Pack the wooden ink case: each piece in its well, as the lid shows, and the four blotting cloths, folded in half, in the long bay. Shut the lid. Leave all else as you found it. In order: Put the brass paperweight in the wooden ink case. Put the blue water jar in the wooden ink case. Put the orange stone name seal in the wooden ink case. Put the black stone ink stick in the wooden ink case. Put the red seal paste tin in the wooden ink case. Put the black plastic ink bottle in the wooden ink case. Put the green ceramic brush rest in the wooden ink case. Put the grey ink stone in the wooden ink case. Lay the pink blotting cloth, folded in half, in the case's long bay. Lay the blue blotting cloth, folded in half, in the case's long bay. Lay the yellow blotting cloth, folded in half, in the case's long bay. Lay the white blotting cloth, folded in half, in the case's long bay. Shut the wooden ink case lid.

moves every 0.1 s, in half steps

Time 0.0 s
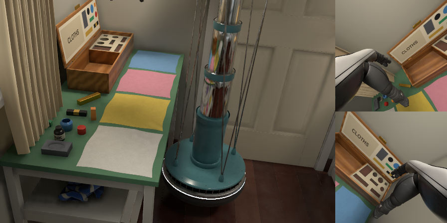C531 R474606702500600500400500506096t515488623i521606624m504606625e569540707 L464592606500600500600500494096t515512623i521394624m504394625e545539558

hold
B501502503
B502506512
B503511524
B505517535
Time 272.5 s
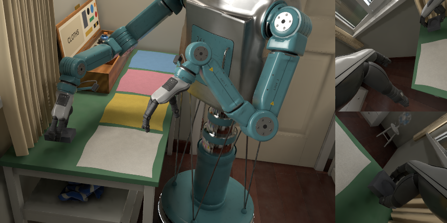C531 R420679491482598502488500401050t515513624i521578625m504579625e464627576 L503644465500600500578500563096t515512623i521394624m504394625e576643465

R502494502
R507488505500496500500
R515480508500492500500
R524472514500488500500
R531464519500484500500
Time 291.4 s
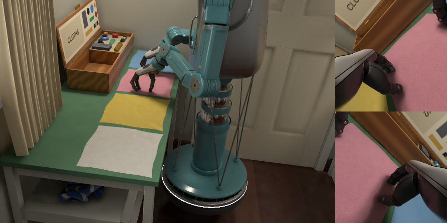C531 R492693655500600500401500514040t515517625i521569625m504575625e579650688 L485693607500600500599500486042t515483625i521430625m504422625e543650538

R502508500i500495500m500501500 L498506500i500505500
Rt500507500i500494500 Lt500497499i500505500
Rt500502499i500493499 Li500506500
R502506500t501511498i500492498m500497500 Li500506500
Rt502523494i500485495m500492498 Lt500501500i500507499
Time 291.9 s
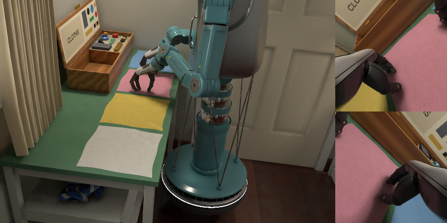C531 R491693655500600500401500514031t515523624i521564625m504575625e579650688 L484693607499600501599501486035t515479624i521435626m504423625e543650538

Rt503532490i499480493m500489497 Lt501493499i500506498m500503499
R502508500t502527491i499484494m500488497 Lt500500501i500503499m500501500
Ri499490496m500491498 Lt500496500m500505500
Ri500489496m501493499 L504506499t500497500i500499500
R502504500t502512495i500488496m501494499 Lt500496500m500505500
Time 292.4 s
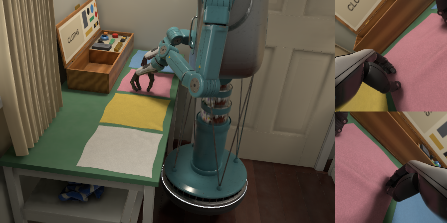C531 R491694655500600500401500514000t516544619i521553622m504564623e579650688 L484693607500600501599501486029t515475624i521437625m504426625e543650538

R502506500t502513494i500487495m500494499 Lm500505500
Rt502514494i499486495m500494499 L504508499t500496500m500501500
Rt502515493i498486494m500494499 Lt500496500
Rt502516493i498485494m500494499 Lt500495500
Rt503517493m500494499 Lm500501500
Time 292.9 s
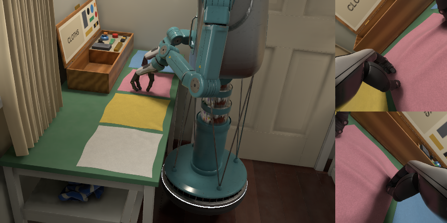C531 R492693654500600500401500514000t513544620i517552623m504559623e579650688 L485693607500600500599500485026t515472625i521436625m504425625e543650538

Rt505517493 Lt500495500m500501500
Rt505518492i503483493m500495498 L500506498t500492498i500505499m500503499
Rt505519491m500494498 Lt502480493i499513496m500508498
Ri502482492 Lt503470488i499519493m500512497
R502508502t505520491 Lt503475489i499516493
R502506500m500494498 Lt502484493i500511495m500508498
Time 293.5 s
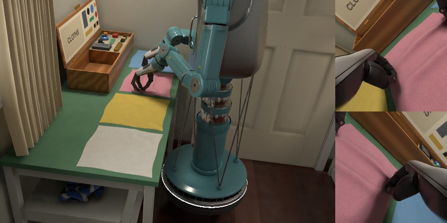C531 R491693655500600500401500514000t514544620i520550624m504558623e579650688 L485693607500600500599500485000t516455619i520446623m504433623e543650537

R500500500500500500500 L500500500t500512505i501495503m500498502
Rt505520491i498483492m501493498 Lt500510505i501497503m500500503
Lt500507504i500498502
Ri498482492m501494498 Lt500500502i500501502m500502502
Rt505520490i498481491m500494497 Lt500497501i500503501m500504501
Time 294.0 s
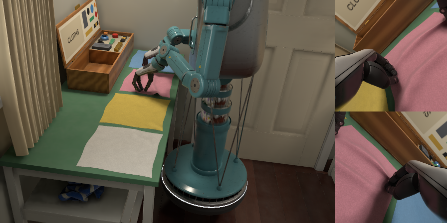C531 R491693654500600500401500514000t513546621i521550625m505556624e579650688 L485693607500600500599500486006t515462624i521445625m504437625e543650537

Rt505521490 Lt500496500i500504500m500505500
Ri498481490m500494497 Lt500495500i500506499m500506500
Lt500494500m500501500
Li500505499
R500502500i497482491 Lt500494499
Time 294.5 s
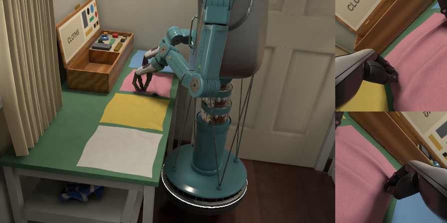C531 R491693655500600500401500514000t513546621i522548624m504556623e579650688 L485693607500600500599500486000t515458625i522448626m504439626e543650538

R500498500 Lt501487495i498510497m500506498
R500492500 Lt503475489i497519492m501512496
R500484502i497482491m500494498 Lt504466483i497524488m501515494
R500480500t506520490 Lt505467484m501510496
R498482500m500494498 Lt506469485i497521489
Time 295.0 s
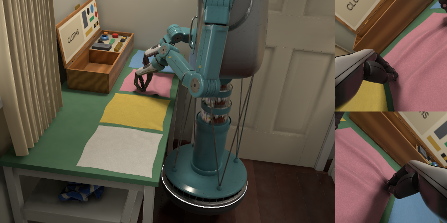C531 R492690655500600500401500514000t512549620i521544623m504555623e579650688 L485693607500600500599500485000t512454624i521452625m505447623e543650538

R498486500i498485492
R498490500
hold
Ri498486492
Rt507519491
L500500500
Rt506518490i499487493
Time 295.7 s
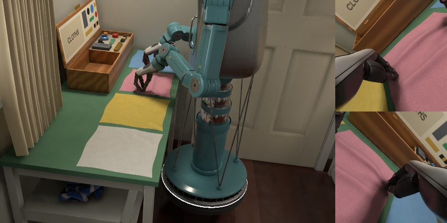C531 R491688655500600500401500514000t512550620i521544623m504555624e579650687 L485693607500600500599500486000t512453624i521453625m505446624e543650538

Ri499487493
Rt505517489i500487493m500494497
hold
Rt505510494i503492497m500497499 Li497519490
Rt504503498i505498500m501500500
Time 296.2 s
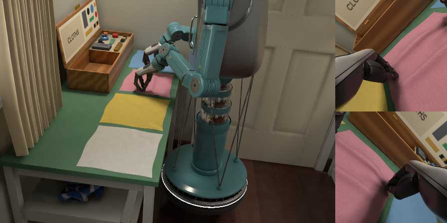C531 R491688655500600500401500514000t510550619i520544623m503555624e579650687 L485693607500600500599500486000t512452624i521453624m505446624e543650538

Rt502495501i504503501m500503501
Rt500491503i500507503m500504502
Rm500503501 L500498500
Rt501495502m500501501 L500496500
L500490500
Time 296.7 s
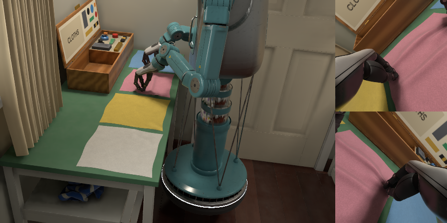C531 R491688655500600500401500514000t511542621i523547625m503559626e579650687 L485692607500600500599500486000t512452624i521453625m505446624e543650538

Rt501503499i500499500m501497499 L500486500
Rt501493501i501504501m501497500 L500482500
Rt501496501m501494500 L500482500t506477488i498514492m500506497
L498486500
Rt501498502i499502501m500495500 L498492500t506476487i498515492m500507497
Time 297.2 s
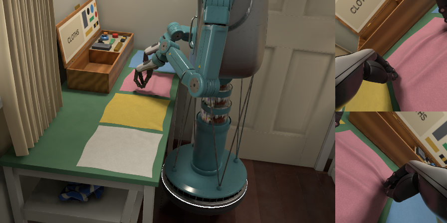C531 R491688655500600500401500514000t512538622i524551626m504553626e579650687 L485688607500600500599500485000t511452623i521452624m504445624e542650538

Rt501499501i499500500 L500494500t507477488
Rt501500501i498499500 Lt505485492i500510495m500504498
Rt501502501 Lt504493496i501505498m500501500
Lt502501499i500499500m499498501
Rt501502501 Lt501503500i499496502
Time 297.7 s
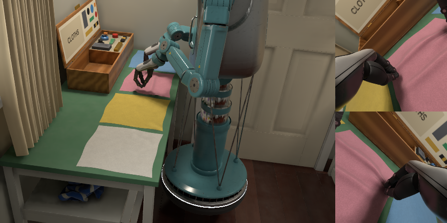C531 R491688655500600500401500514000t513539624i522551626m504551626e579650687 L485688607500600500599500486000t512452622i523452624m504444625e542650538

Rt501504500 Lt501503500m499498501
Rt502503500i499498499m500498499 Lt501516504i502487504m499487504
Rt503513495i498490496m501495497 Lt498541504i503464504m499472504
Rt504523490i497484492m501491495 Lt498552501i502448499m501454500
Rt503517493i498488495m500494497 Lt502544498i499456496
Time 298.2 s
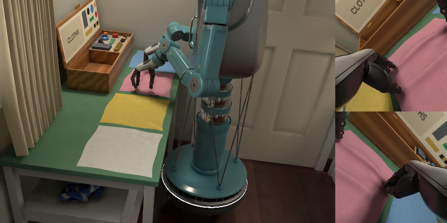C531 R491688655500600500401500514000t514543623i522549625m505549625e579650687 L485688607500600500599500486052t511486627i526420630m502417629e542650538

Rt501507497i499494498m500498499 Lt503528496i498474495
Rt501499499i499500500m500501500 Li497487496m501491497
Lt502504499m500496499
Rt501500499 Lm500498499
hold
Ri500501500m500499500 Li499500500
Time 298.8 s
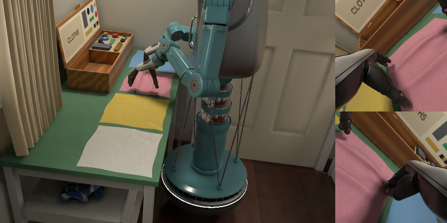C531 R491688655500600500401500514000t514539623i522547625m504549625e579650687 L485688607500600500599500486096t515513623i522394624m504393625e542650538

hold
Rt501503499 L502502502
hold
Rt501503499
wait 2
Ri501502501
Rt501502499 L500502500
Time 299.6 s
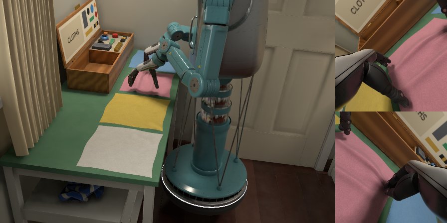C531 R491688655500600500401500514000t513539623i522547625m504549625e579650687 L485688607500600500599500486096t515513623i521394624m504393625e543650538

L502502500
Ri500501500
Rt500502500
L500500502
Ri500501500
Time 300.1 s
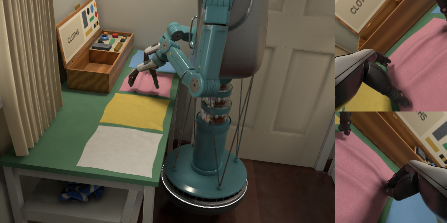C531 R491688655500600500401500514000t513539623i522548625m504549625e579650687 L486688607500600500599500486096t515513623i521394624m504393625e543650538

hold
Rt501503499
L502502500
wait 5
L500500502
Rt501502499
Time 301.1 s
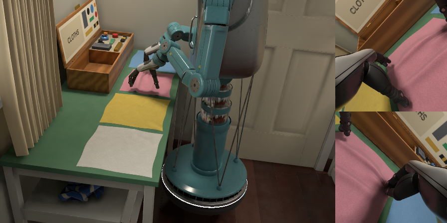C531 R491688655500600500401500514000t513539623i522547625m504549625e579650687 L486689608500600500599500486096t515513623i521394624m504393625e543650539

hold
hold
L500504500
Ri501502501 L502510498
L502514498
L500516498
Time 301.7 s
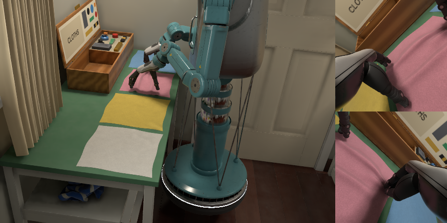C531 R491688655500600500401500514000t514539623i523549625m504549625e579650687 L486691608500600500599500486096t515513623i521394624m504393625e543650538

Ri500501500 L500514500
Rt500502500 L500508500
Ri499500500 L500504500
hold
Ri500501500
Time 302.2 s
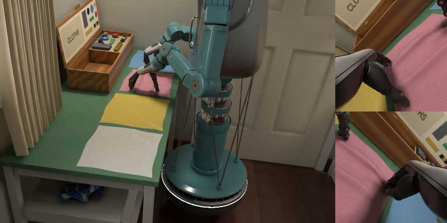C531 R491688655500600500401500514000t513540623i522549625m504549625e579650687 L486692607500600500599500486096t515513623i521394624m504393625e544650538

Rt501503500
hold
Rt501503499
L500504500
L500506500
L500506500
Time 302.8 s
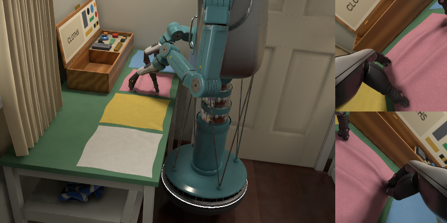C531 R491688655500600500401500514000t513539623i522547625m504549625e579650687 L486693607500600500599500486096t515513623i521394624m504393625e544650538

L500506500
L500508500m501500500
L502506500
Lm501500501
hold
Rt501502499
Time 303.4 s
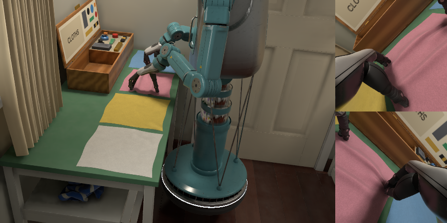C531 R491688655500600500401500514000t513539623i522547625m504549625e579650687 L486693608499600500599501486096t515512623i521394624m504394625e544650538

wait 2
Lt500495501i500510501m500506500
Lt500489501m500511500
Lt500491501i500508501m500512500
Ri501502501 L502506500t500492501i500506501m500513501
Lt500492501m500502501
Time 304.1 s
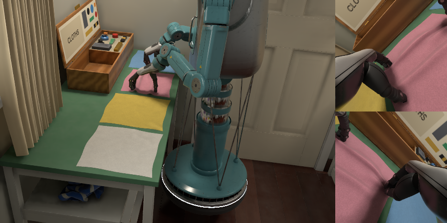C531 R491688655500600500401500514000t513539623i522547625m504549625e579650687 L486693608499600500599501486089t515505624i521403625m504399624e544650538

Lt501487502i500509501m501505501
Lt501475501i500515501m501509501
Rt500502500i499500500 Lt502466498i500522499m501513500
Lt502468497m500513500
Rt500502500i499499499 Li500515498m500510499
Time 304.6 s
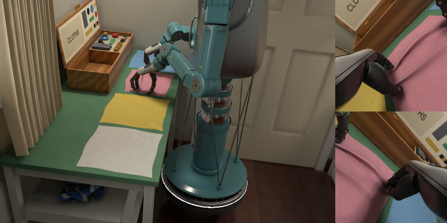C531 R491688655500600500401500514000t514540623i522550626m504549625e579650687 L486693608500600500599500485050t515482625i521423626m504411625e544650539

Rt500503500 L498508498t502482495i500514497m500514499
Lt500495498i500510498m500513499
Lt500502500i500506499m500510500
Lt499506502
L502504498t499506502i500499501m500504501
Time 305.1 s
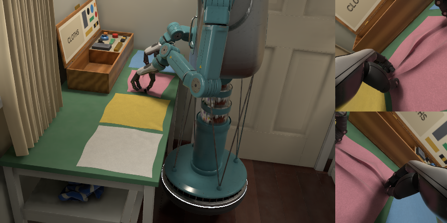C531 R491688655500600500401500514000t514541624i522550625m504550625e579650687 L486693608499600500599501485025t516468622i521434624m504422624e544650538

Lt499506502i500499501
Ri500498500 Li500498501
Lt500503501i500499501
Rt501502499i499497499 Lt500502500
Lt500510502i500491502m500495501
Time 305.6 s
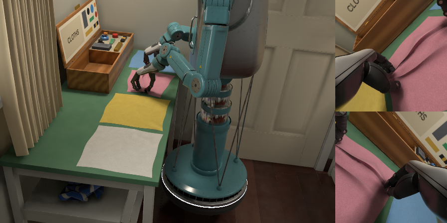C531 R491688655500600500401500514000t514541624i522550625m504550625e579650687 L485693608499600500599501485032t515474624i521432625m504423625e544650538

Lt500525502i500477502m500482501
Lt500531501i500465500m500476501
Lt501534497i500467498m500474499
Lt501525494i500470494m500479497
Lt500511497i500483494m499480497
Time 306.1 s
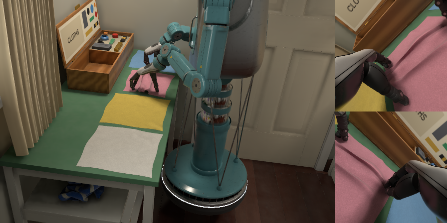C531 R491688655500600500401500514000t514541623i521550625m504550625e579650687 L486693608499600500599501485096t516512623i521395624m505398625e544650538

Lt499503499i500496498m499482497
Lt499499501i501500500
Rt501503500 Lt500498501i500504502
Lm500499500
Lm500503502
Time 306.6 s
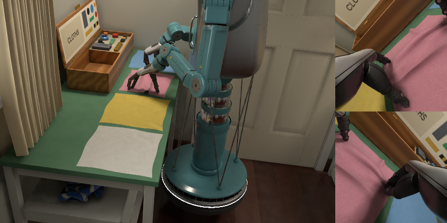C531 R491688655500600500401500514000t514541624i521550625m504550625e579650687 L486693608500600500599500486096t515513623i521394624m504384623e544650538

Rt501503499 Lt500498500m500508502
L500504500t500499500m500509502
Lm500509502
Lm500509502
L504506499m501509502
Lm501510502
L504508499m501511502
hold
Lm500511501
Lm500512502
Lm500512502
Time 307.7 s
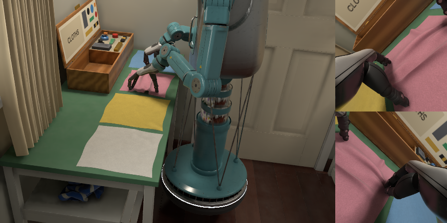C531 R491688655500600500401500514000t514541624i521550625m504550625e579650687 L485693608498600500599502486096t515513623i521396625m504393625e544650538

hold
Lm500511502
Lm500511502
Lt500498500
Lm500511502
L506508499t500497500
hold
Lt500497500m500511502
Lt500497500
hold
Lt500502501
Lt500504500m500510502
Lt500504500
Lt500504499
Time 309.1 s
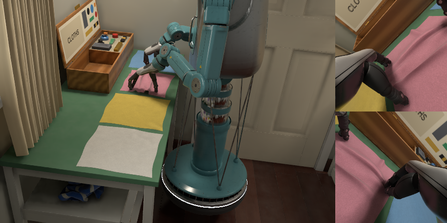C531 R491688655500600500401500514000t514541624i521550625m504550625e579650687 L485693608498600500599502486096t515511623i521396625m504395626e544650538

Lt500503499
Lt500501500m500509502
hold
Lm500508502
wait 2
Rt501502499 Lm500508501
hold
Rt501500500i500501500m500502500
R500498500t500482504i502519504m499514504
R500496500t499462503i504542503m499542504 Lm500507501
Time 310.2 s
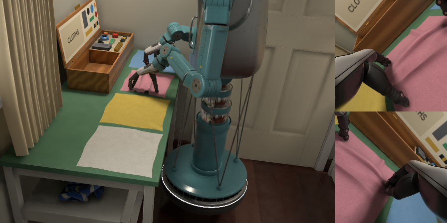C531 R491688655500600500401500514000t514538624i522553626m504553626e579650687 L485693608498600500599502486096t515513623i521396625m504394626e544650538

R500494500t501452499i500548499m500552500 L504508499
R500494500t501462496 L504508499499500494500
R498494500i497520495 L504506499499500492500
R498496500500500498500t501491498m500508498
R498498500499500496500m500503499 L504506501499500492500m500507501
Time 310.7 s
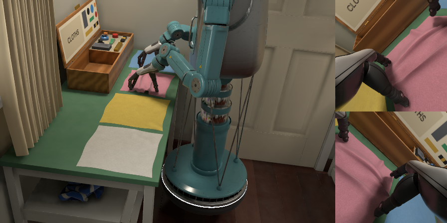C531 R491686655500600500401500514096t514490624i521599626m504604626e578651687 L485693608500600500599501485096t515513623i521396625m504394625e544650538

hold
R498500502501500496500 L504506499497500491500
R500502500501500496500 L504506499m500506501
R500502500499500496500 L504506501499500492500
L504506499
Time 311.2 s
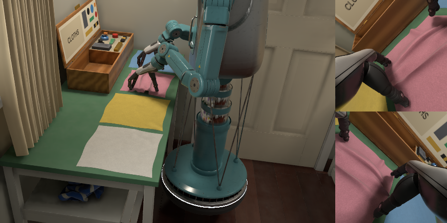C531 R491686655504600499401504514096t515488623i521602625m504606625e577651687 L485693608502600500599497485096t515513623i521396625m504394625e543650539

R498500502501500496500e489500508 L504506499499500492500
R498500502501500496500e484500512 L504506499
R498500500499500496500e487502508
R498502500499500496500e491502505 L504506499499498494500
Re489500508 L504506499499500492500m500506501
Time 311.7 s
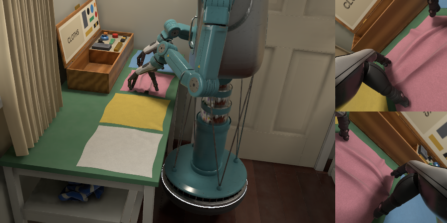C531 R491687655507600499401507514096t515488623i521602625m504606625e574651688 L485692608505600499599495486096t515513623i521396625m504394625e542650540

R498500500499500496500 L502504500497500491500
L504506501497500491500
R500502500501500496500 L504506499
R500502500501500496500 L504506499499500494500
R498500500499500496500 L502506498499500492500
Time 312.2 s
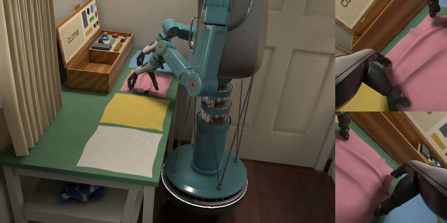C531 R491687655511599499402511514096t515488623i521602625m504606625e572651689 L485692608507600498599492486096t515513623i521396625m504394625e541650541

R498500502499500496500 L502504500m500506502
L504504499499500492500
R498502500500500498500
R498504500 L504506499499500494500
R498506500500500498500 L502506500499500494500
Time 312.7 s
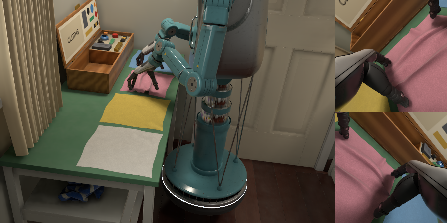C531 R491687655513599498402513514096t515488623i521602625m504606625e570651688 L485691608510599498598490486096t515513623i521396625m504394626e540650541

R500508500 L502506500499500492500
R500508500 Lm500505501
R500510500 L504506499499500494500
R500508500 L504506499499500494500
R500506500
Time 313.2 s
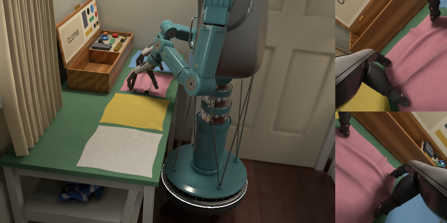C531 R490689655514599498402514514096t515488623i521602625m504606625e570651688 L485691608512599498598488486096t515513623i521396625m504394626e539650542

R500504500 L504506499499500494500
hold
Lm500505501
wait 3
R500502500
R500504500 L504504501
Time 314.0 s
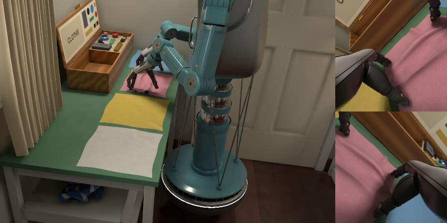C531 R491690655514599498402514514096t515488623i521602625m504606625e571651688 L485691608513599498598487486096t515513623i521396625m504394625e539650542

R502506500 Lm500504500
hold
R500504500
R500504500 Lm500504501
hold
hold
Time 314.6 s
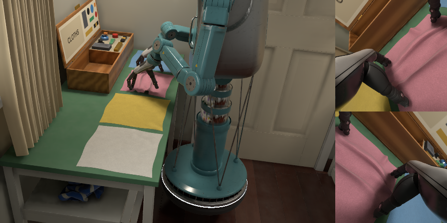C531 R491691655513599498402513514096t515488623i521602625m504606625e571651689 L485691608514599498598486486096t515513623i521396625m504394625e539650542

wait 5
R498502500 L500504500
R494504501 L496504499
R492504501 L494506501
R490504502m500502500 L492506501m500502501
R488504502 L488506502m500500501
